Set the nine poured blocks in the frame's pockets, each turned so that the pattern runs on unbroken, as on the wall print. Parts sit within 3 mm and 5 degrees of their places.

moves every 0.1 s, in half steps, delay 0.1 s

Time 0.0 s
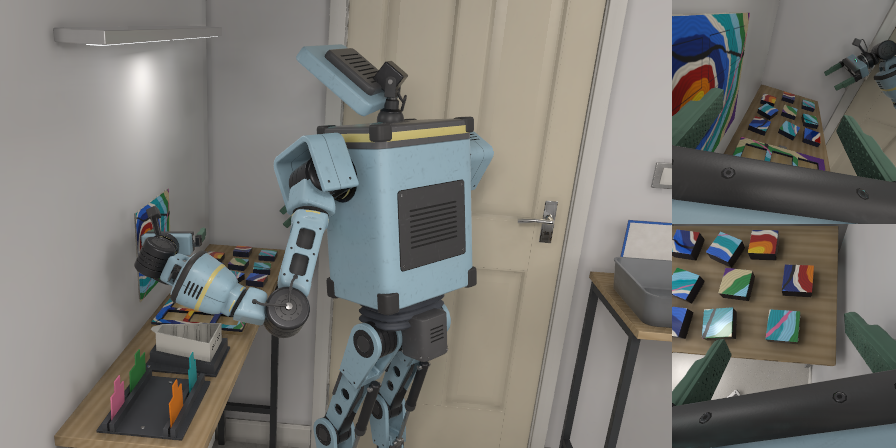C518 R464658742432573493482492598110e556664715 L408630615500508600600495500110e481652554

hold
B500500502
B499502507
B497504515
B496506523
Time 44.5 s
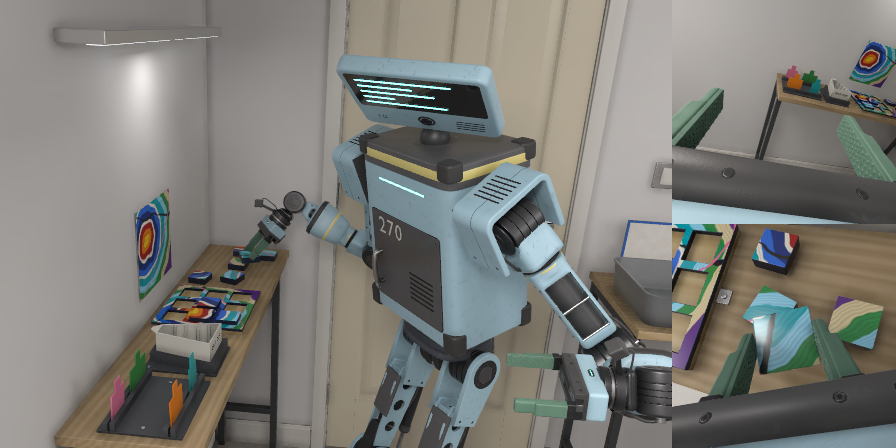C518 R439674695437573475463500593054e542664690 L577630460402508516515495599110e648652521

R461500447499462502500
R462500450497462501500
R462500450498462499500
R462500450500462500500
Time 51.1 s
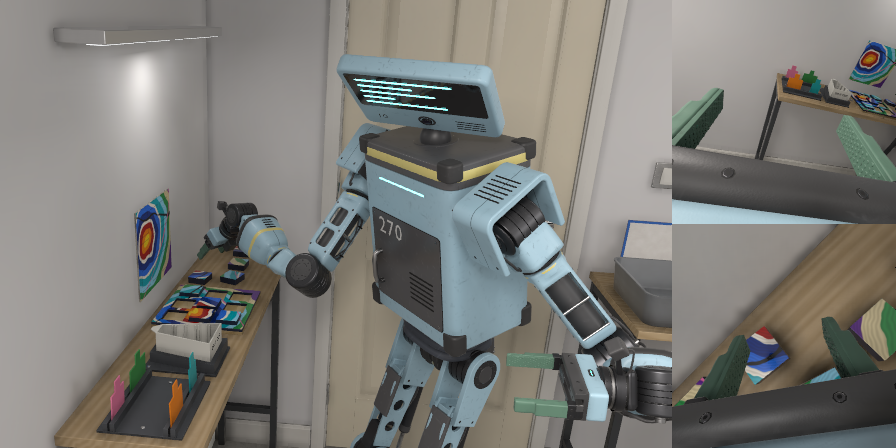C518 R412674695450573546568500573071e489654614 L577630460402508516515495599110e648652521

R517496522502536501500e426374437
R516496519500534500500e423358455
R516500519501530498500e425354478
R514496519500526500500e430352501
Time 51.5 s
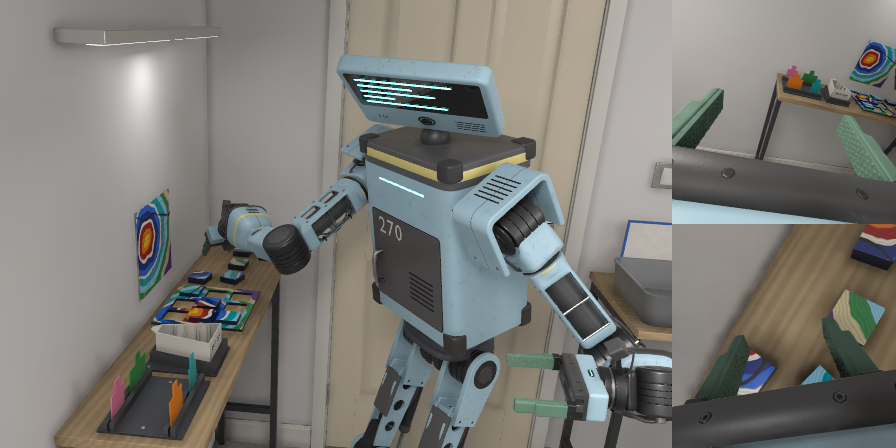C518 R416674700465573558585500552071e475629602 L577630460402508516515495599110e648652521

R513498516500524500500e434350525
R514496519502524501500e431332558
R516498524503522499500e431318605
R509500510500516500500e448324643
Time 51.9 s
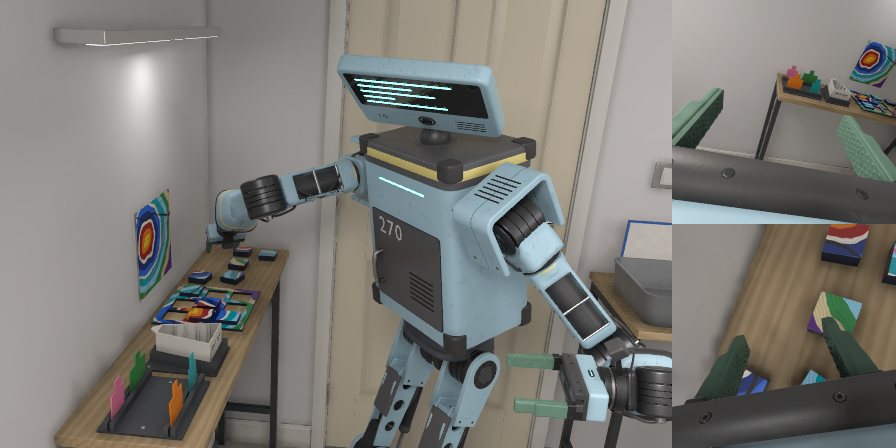C518 R419674704476573564594500535071e460597607 L577630460402508516515494599110e648652521

R501500498497510501500e472376625
R506498500498512499500
R510500506500514500500
R511500509500516500500e496484537
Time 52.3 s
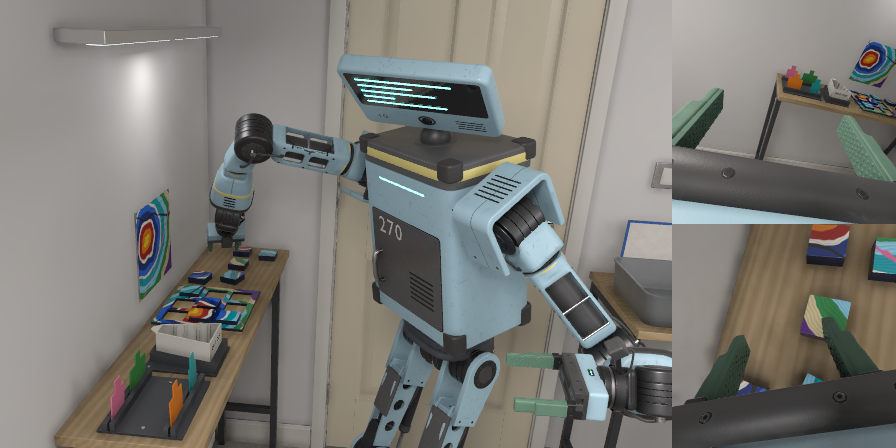C518 R421674705483574565597500526071e452570631 L577630460402508516515495599110e648652521

R517506516500526500500e494492545
R523510523499536502500e494500545
R525514523499540502500e493514532
R526522521498536499500e490526520
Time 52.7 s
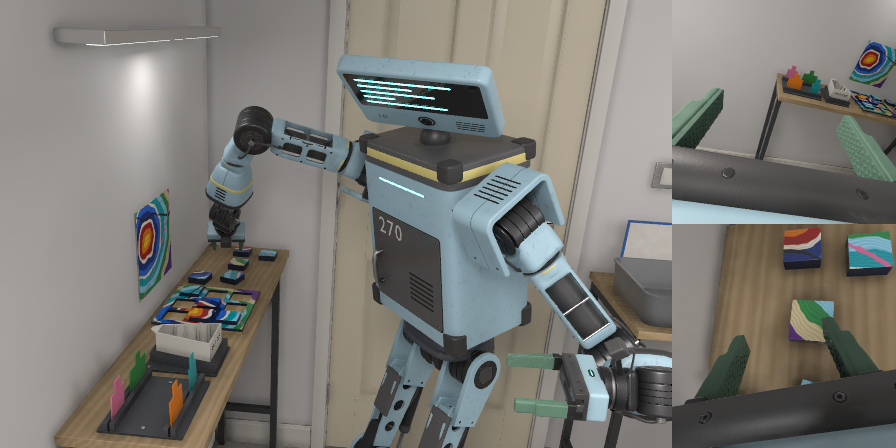C518 R424675708495574567600500507071e451568640 L577630460402508516515495599110e648652521

R521524517498530499500e490530513
R516520513500522500500e492526508
R508510506500512500500
hold
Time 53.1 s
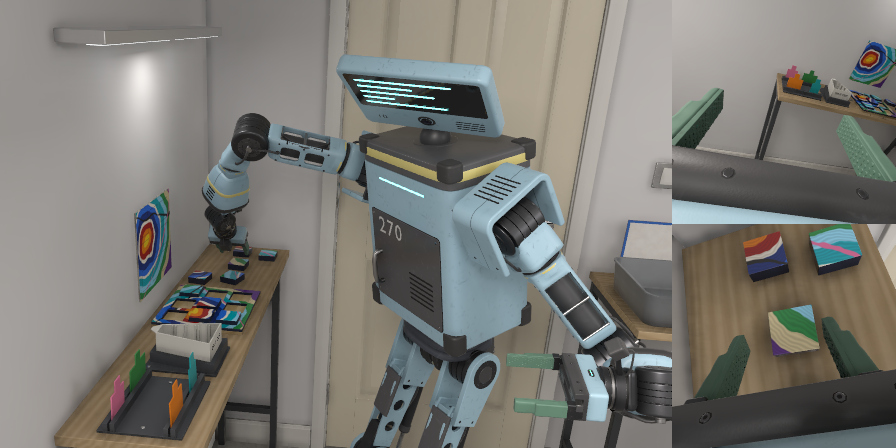C518 R429679711510574566599500485071e450573644 L577630460402508516515495599110e648652521

R498498499
hold
hold
R501504503
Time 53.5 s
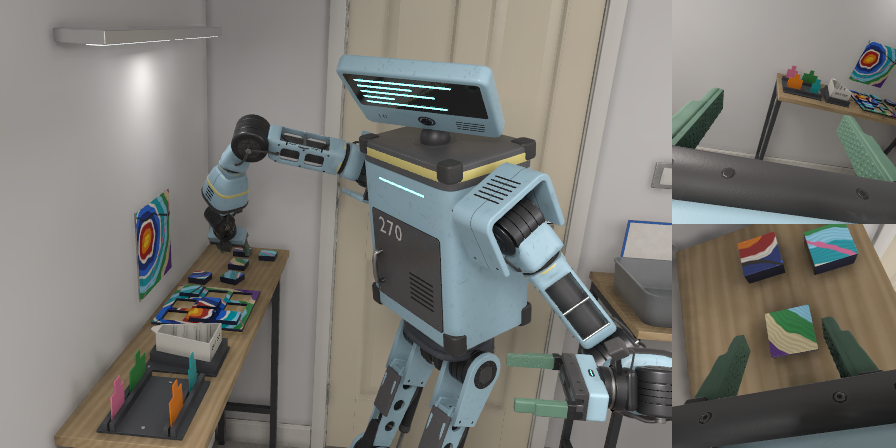C518 R429680712512574566599500483071e449574644 L577630460402508516515495599110e648652521

R505522513
R511542522
R509544519e493550497
R504534512
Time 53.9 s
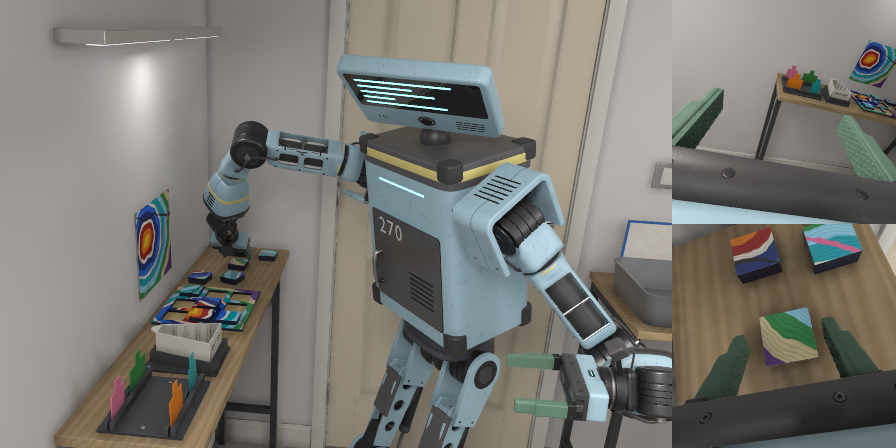C518 R431686715512574566599500483071e448578645 L577630460402508516515495599110e648652521

R500520504
R503514503
hold
hold
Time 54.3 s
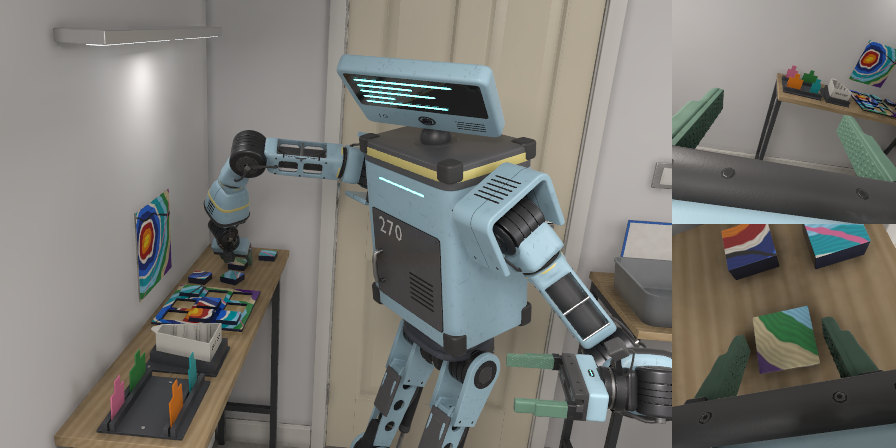C518 R431690716511574566599500483071e448584645 L577630460402508516515495599110e648652521

R500500500500500500473
hold
hold
hold
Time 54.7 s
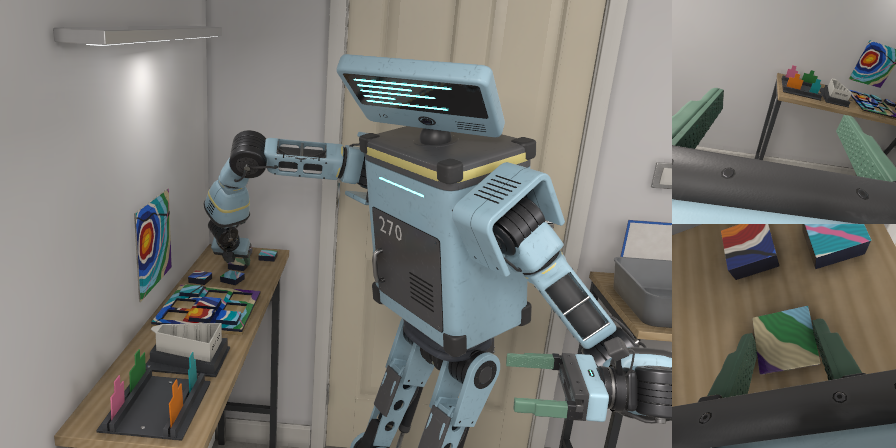C518 R431690716511574566599500483054e448584645 L577630460402508516515495599110e648652521

hold
hold
R500480500
R501460498
R501448492500492500500
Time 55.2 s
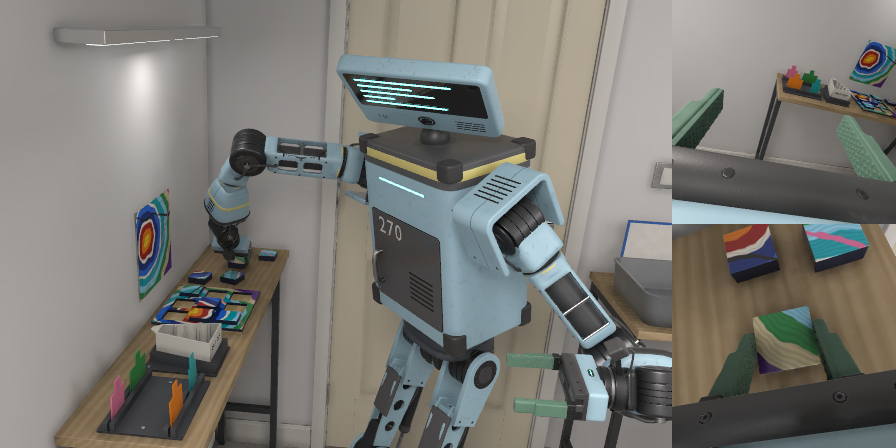C518 R431687716511574566599500483054e448583645 L577630460402508516515495599110e648652521

R503448488502484501500
R501456481500474500500
R502470475500466500500
R503482473500464500500
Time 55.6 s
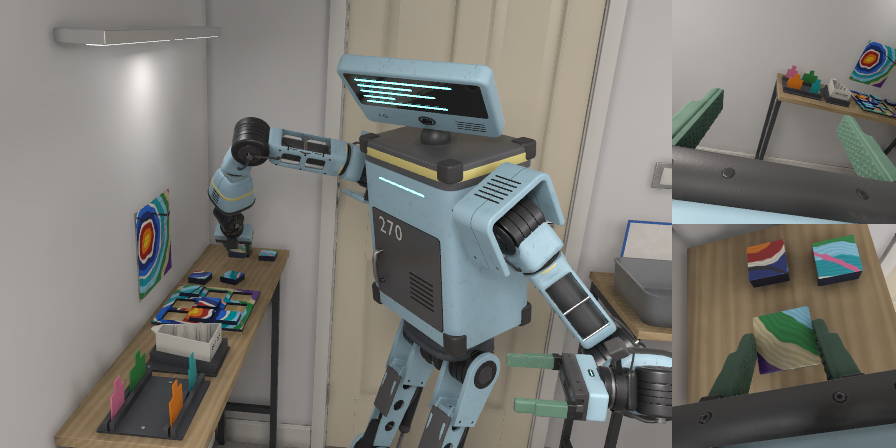C518 R431677713501574567600500498054e450574637 L577630460402508516515495599110e648652521

R503488473501464498500
R503494473501462498500
R503500473500462500500
R504502474500462500500
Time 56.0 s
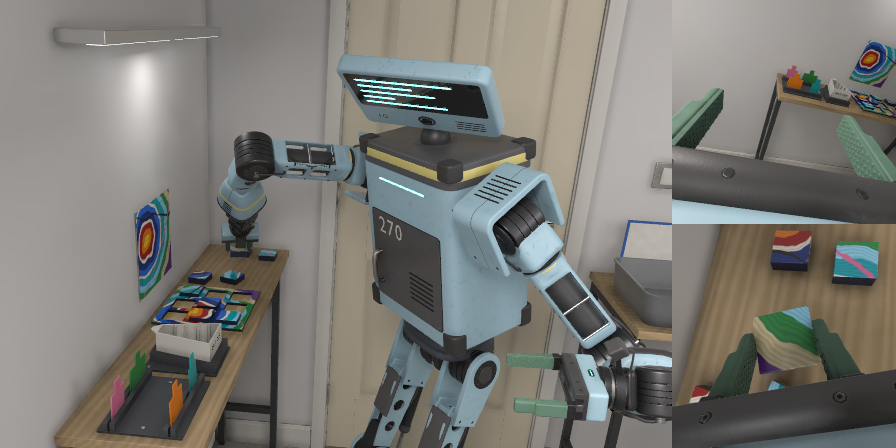C518 R432675707483574565597500525054e454580619 L577630460402508516515495599110e648652521

R503500473500462500500
R503500473500462500500e537578442
R503500473500462500500
R503502473500462500500
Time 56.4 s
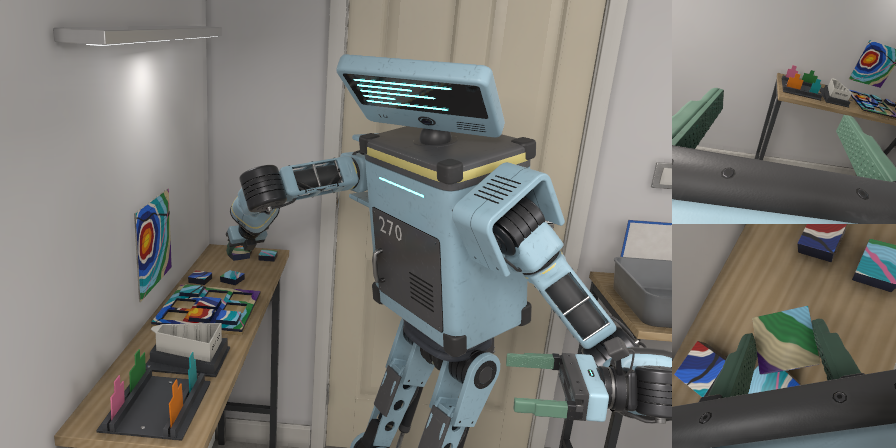C518 R433675702466574558586500551054e462596604 L577630460402508516515495599110e648652521

R503500473500462500500
R504502474500464500500
R503500473500464500500
R503500473500462500500
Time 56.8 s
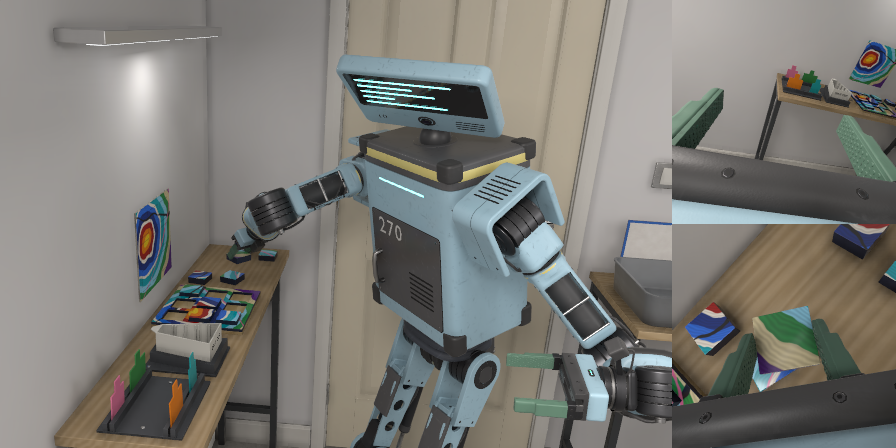C518 R433675696451574546569500573054e468608598 L577630460402508516515495599110e648652521

R504500474500462500500
R504502474498462499500
R504500474497462501500
R504500476499462502500
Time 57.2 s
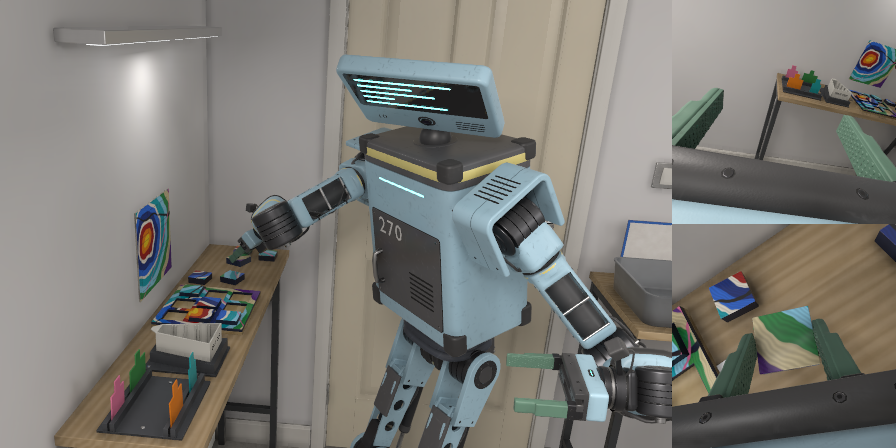C518 R434674690440574530545500589054e471616597 L577630460402508516515495599110e648652521

R504500474500462500500
R504500474500464500500
R504500474500464500500
R504500474498462499500
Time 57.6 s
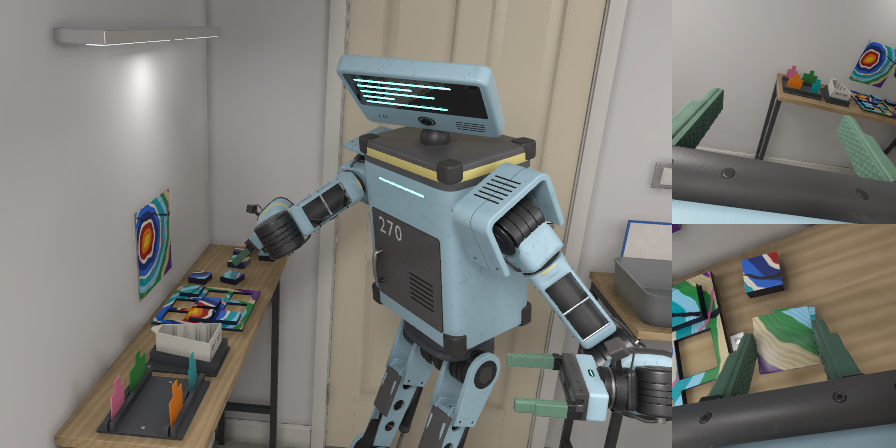C518 R435674684434574513519500598054e472623600 L577630460402508516515495599110e648652521

R503500473498462499500
R504500474500462500500
R504500474500462500500
R504500474500462500500
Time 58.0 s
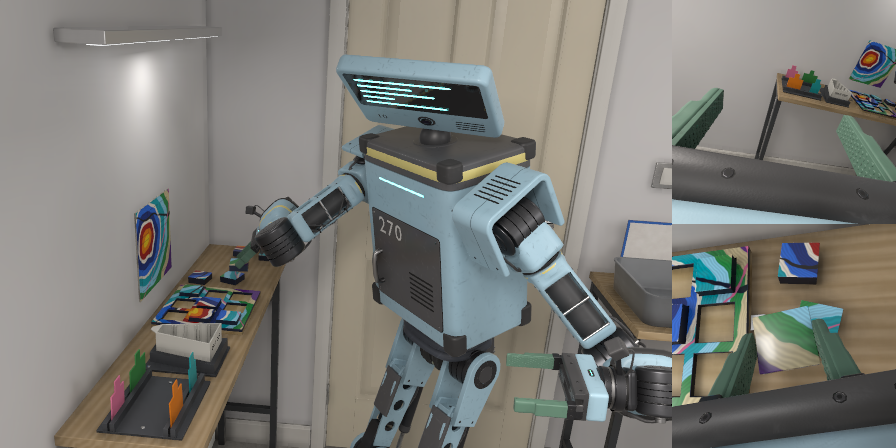C518 R436674678433574492487500599054e473630605 L577630460402508516515495599110e648652521

R504500474498462499500
R504500474498464499500e506530522
R505500472500464500500e509530519
R505500472499462502500e499512519
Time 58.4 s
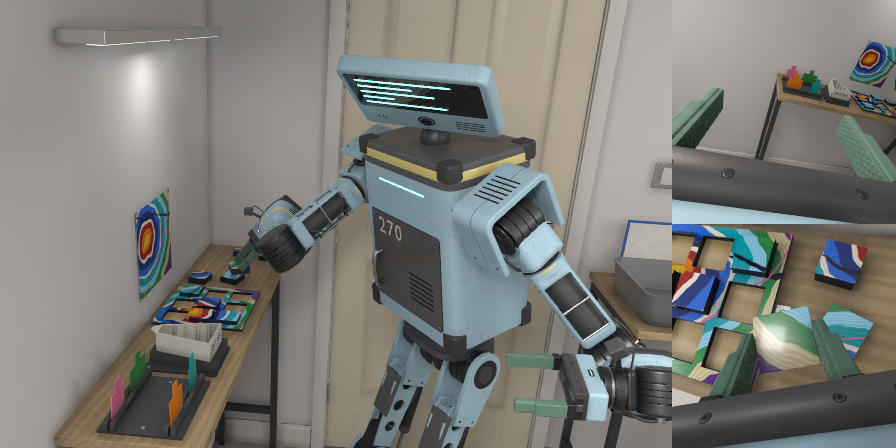C518 R436674673438574476464500593054e473635608 L577630460402508516515495599110e648652521

R505500476500462500500e459458520
R504498476500462500500e434416518
R503498471500462500500e438414520
R505498472500462500500e455432520
